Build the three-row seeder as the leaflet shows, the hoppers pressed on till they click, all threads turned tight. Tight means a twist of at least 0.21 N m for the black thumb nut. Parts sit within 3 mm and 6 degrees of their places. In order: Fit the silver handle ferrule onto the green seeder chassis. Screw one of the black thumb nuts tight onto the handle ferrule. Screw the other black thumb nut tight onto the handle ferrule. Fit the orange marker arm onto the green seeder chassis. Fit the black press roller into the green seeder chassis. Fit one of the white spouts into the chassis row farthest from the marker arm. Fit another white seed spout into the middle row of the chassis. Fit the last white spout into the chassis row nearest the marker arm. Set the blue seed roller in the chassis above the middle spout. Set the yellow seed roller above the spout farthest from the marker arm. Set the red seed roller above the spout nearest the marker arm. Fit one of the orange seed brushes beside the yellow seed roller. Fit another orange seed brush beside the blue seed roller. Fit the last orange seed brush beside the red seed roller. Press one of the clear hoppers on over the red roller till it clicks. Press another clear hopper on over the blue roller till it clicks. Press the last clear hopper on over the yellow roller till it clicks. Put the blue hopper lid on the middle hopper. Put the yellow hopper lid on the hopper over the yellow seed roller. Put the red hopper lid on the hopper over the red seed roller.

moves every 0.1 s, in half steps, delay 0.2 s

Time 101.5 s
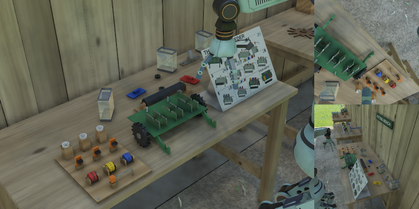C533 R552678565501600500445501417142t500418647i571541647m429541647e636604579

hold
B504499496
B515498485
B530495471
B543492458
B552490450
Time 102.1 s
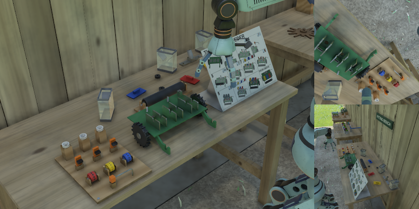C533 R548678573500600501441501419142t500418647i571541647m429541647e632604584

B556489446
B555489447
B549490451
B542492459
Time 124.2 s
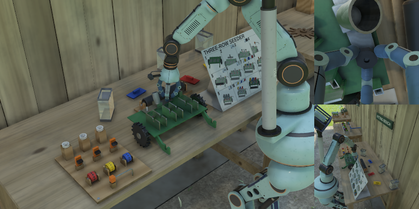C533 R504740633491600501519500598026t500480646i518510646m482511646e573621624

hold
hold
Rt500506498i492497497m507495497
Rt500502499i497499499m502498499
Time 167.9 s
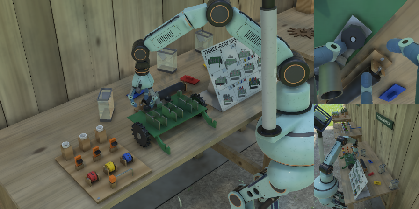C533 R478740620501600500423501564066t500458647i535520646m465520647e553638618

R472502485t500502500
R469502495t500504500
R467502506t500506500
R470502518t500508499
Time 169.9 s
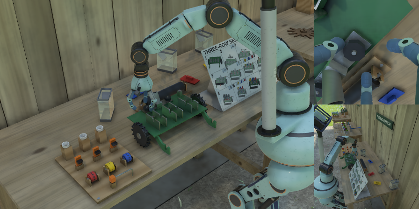C533 R477741617501600500423501564066t500457647i535520646m465520647e553639616

R485502497
R473502493t500504499
R468502497t500505499
R467502506t500507499
R472500519t500509499
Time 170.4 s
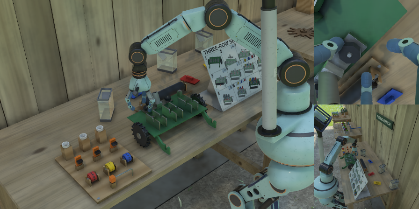C533 R473741616502600500423501564068t500455647i535520646m465520647e550642616

R480500532t500510498
R493500541t500511498
R510500544
R526500533
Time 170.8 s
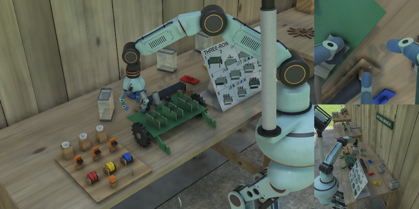C533 R467741619501600500424501565063t500461646i535520646m465520647e547647617

R533500516t500497501
R534500500t500495501
R533498489t500495501
R532500479t500494501
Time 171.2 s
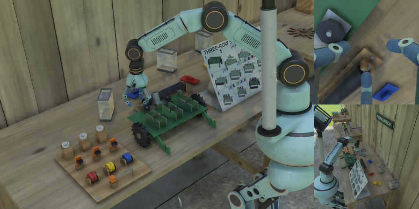C533 R473741625501600500423501564061t500465646i535520646m465520647e551641620

R526500470t500493501
R509500463t500493501
R495500462t500498500
R493500475t500501500
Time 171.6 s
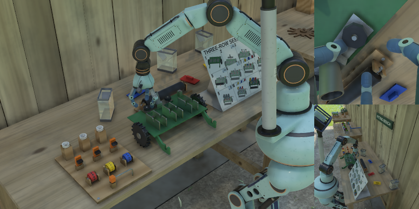C533 R479741620501600500423500564064t500460646i535520646m465520647e554637617

R496500492
hold
hold
R505500496500482500500t500506500i495497500m506497500
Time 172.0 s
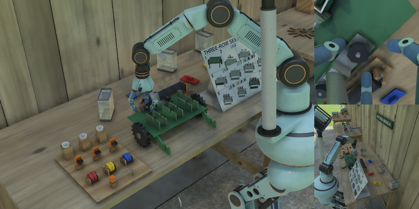C533 R478741616501600500423501564064t500459647i535520646m465520647e553638616

R511500491500466500500t500512500i490494500m511494500
R514500490500460500500t500512500i490494500
R511500491500458500500t500505499i494496499m507496498
R507500493500450500500t500516494i479488491m522487490
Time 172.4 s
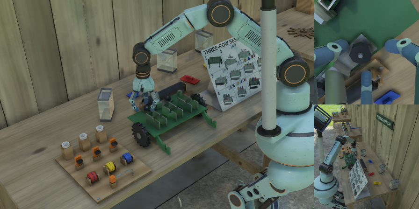C533 R479741615501600500414501551049t500468647i529517647m472516647e555636616

R502502497498442499500t500506499i493496498m508496498
R500500500498438499500t500513496i485491493m515491493
R500500500500436500500t500494503i505502503m494505503
R500502500500434500500t500493503m493506503
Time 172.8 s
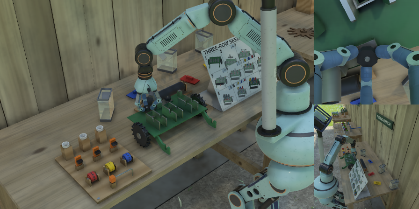C533 R481741614501600500400501507027t500478644i519512645m482509644e555636615

R500500500498440499500t500492503i506502503m492506503
R500500500500464500500t500497501i503501501m496503501
Rt500501500i500500499m499500500
Ri499500499m501499499
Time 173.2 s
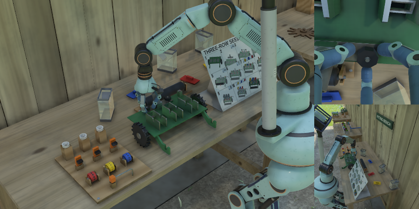C533 R481741614502600500405502468040t500471647i524514647m476514647e555636615

Rm501499500
Rt500507499i495497500m505497500
Rt500513499i490494500m510494500
Ri490494500m511494500
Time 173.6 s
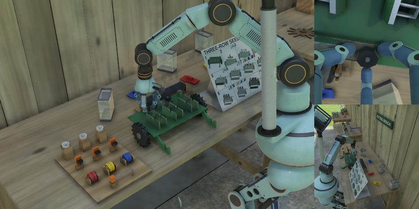C533 R481741614501600500406501466037t500474647i523513646m477514647e555636615

Rt500502499i497499499m503498499
Rt500508495i489494493m510494493
Rt500515491i480488487m519489487
Rt500518490i477487485m522487486
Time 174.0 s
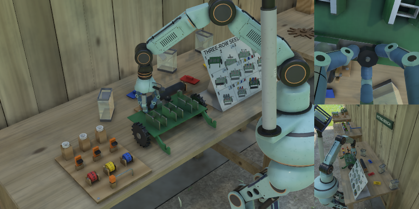C533 R481741614501600500406501466025t500480646i518511646m482510646e555636615

Ri478487486m521489487
R500498500500506500500
R500498500500536500500
R500498500500568500500
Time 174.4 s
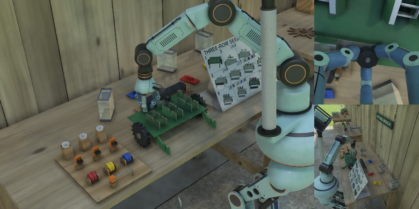C533 R481741614502600500405502468024t500481646i518510646m482510646e555636615

R500498500500582500500
R500498500500584500500
R500498500500586500500
R499498502500580500500
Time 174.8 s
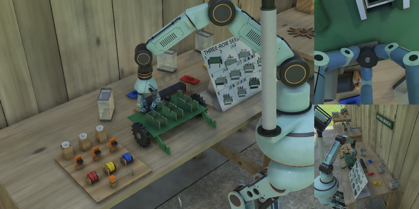C533 R481741614502600500403502524024t500481646i519510646m483510645e555636615

R499498502500550500500
Ri476489486m518488489
hold
hold
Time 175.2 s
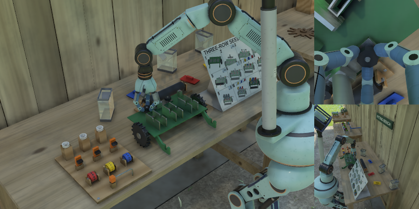C533 R481741614502600499419502559024t500480646i520508646m484511645e555636616

Rt500509496i487494494m509494495
Rt500501500i500499500m501500500
Rt500498500i502501500m498501500
Rt500496500i503502500m497502500
Rt500496500i503503500m496502500
Rm497502500
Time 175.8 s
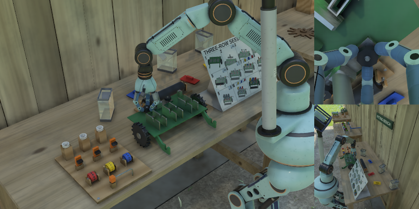C533 R481741614501600499419501559031t500476646i523510646m482512645e555636616

Rt500498500m498501500
Rt500498500i500502500m497501501
R501500498500482500500
R500500500500446500500i500502500m497500501
R500500500500422500500t500499500
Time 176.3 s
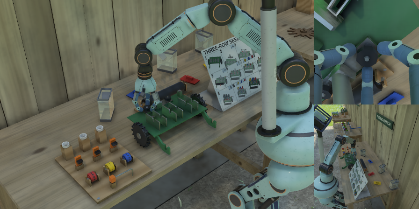C533 R481741614501600500418501557037t500473646i524512647m478514646e555636615

R500500500500416500500
R500500500500414500500
R500500500499416502500
R500500500499436502500
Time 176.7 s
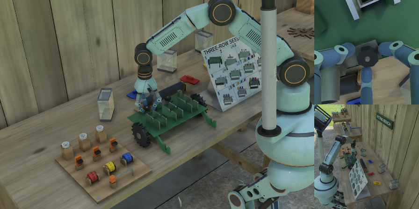C533 R481741614502600500400502503039t500472646i524514647m476513647e555636615

R500500500500468500500
hold
hold
Rt500506500i495497500m505497500
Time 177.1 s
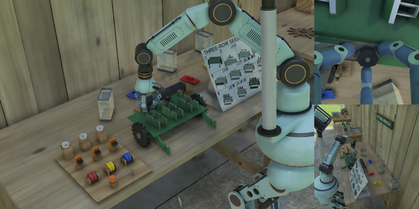C533 R481741614501600500406501465039t500472646i524514647m476513647e555636615

Rt500512500i489494500m510494500
Rt500512500m511494500
Rt500501499i497499498m503499498
Rt500506495i489494493m511494493
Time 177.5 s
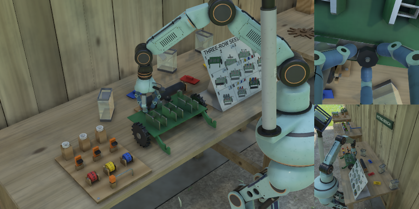C533 R481741614501600500406501466027t500480647i520511647m481511647e555636615

Rt500514492i480488487m520489487
Rt500517491i477487485m523487485
Ri477487487m522488487
R500498500500506500500m522489487
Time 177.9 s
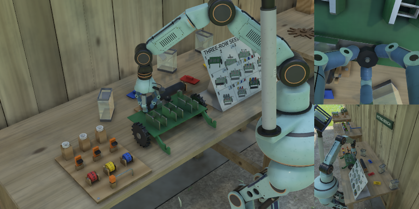C533 R481741614501600500406501466025t500481645i519510646m482509646e555636615

R500496500500536500500i478487487
R500496500500568500500
R501498498500582500500
R501498498500584500500i475491486m518486488
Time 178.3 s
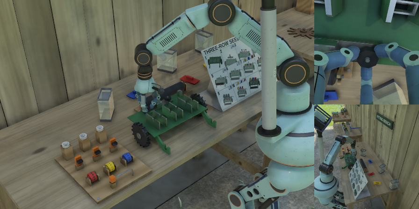C533 R481741614501600500401501484024t500481645i520508646m484511645e555636616

R500496497500588500500
R498496496500582500500i472494486m515484489
R497498498502552501500i470496486m513481489
Ri472500487m513478488
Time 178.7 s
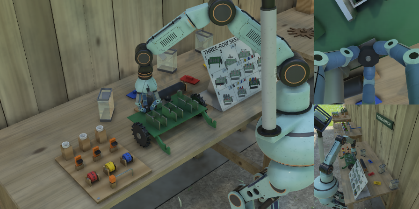C533 R481741614501600499414501551024t500481645i521503645m487515645e555636615

R500496500500504500500i472503488m512477488
Rm512476488
Ri472504487m512474487
Rt500512494i478501490m512482490
